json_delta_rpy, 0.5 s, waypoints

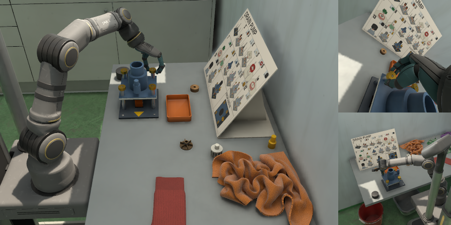R 374 355 106, 0 0 -100, 95 -31 0, 25, tips 14 20 105, 18 57 105, 3 57 104. Base. Camera 410 -753 809, 1 77 -63, 100 -3 -1

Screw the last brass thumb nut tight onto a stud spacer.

{"arm": {"position": {"x": -2.5, "y": -0.9, "z": -0.2}, "rotation": {"roll": -0.1, "pitch": -0.4, "yaw": 47.5}, "grip": 0.23, "thumb": {"thumb_x": -1.3, "thumb_y": 5.3, "thumb_z": -0.7}, "index": {"index_x": 0.0, "index_y": 2.4, "index_z": 0.0}, "middle": {"middle_x": 0.0, "middle_y": -3.9, "middle_z": 0.3}}, "base": {"forward": 0.0, "left": 0.1, "turn_left": 0.0}}
